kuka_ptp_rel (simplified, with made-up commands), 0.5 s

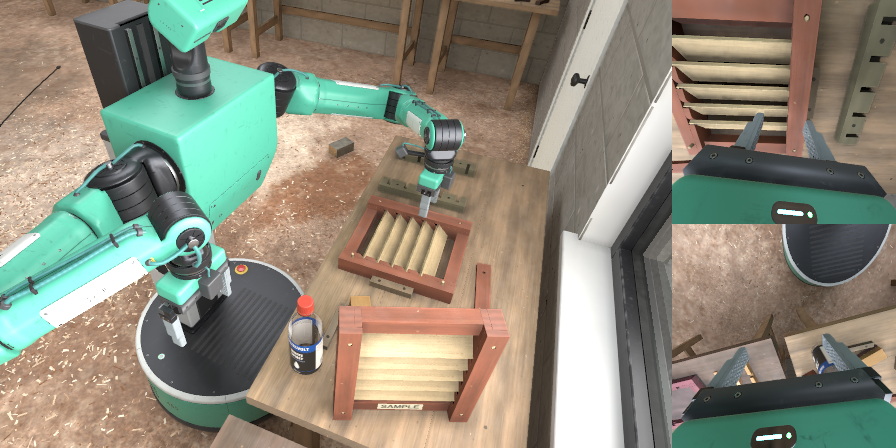R joints 102 84 -77 144 111 -104 62, 313 -339 205, 0 0 -100, 0 100 0, 110. L joints 65 50 -57 113 80 -108 54, 533 261 102, 0 0 -100, 4 100 0, 59. Torso joints 450. Base. Camera 718 -672 859, -32 67 -67, 89 46 4

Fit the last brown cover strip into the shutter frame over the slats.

R: PTP_REL {A1 0.02, A2 0.07, A3 0.02, A4 0.06, A5 0.02, A6 0.01, A7 -0.01}
L: PTP_REL {A1 4.65, A2 -10.58, A3 -3.71, A4 -11.62, A5 -2.82, A6 -0.16, A7 -21.01}
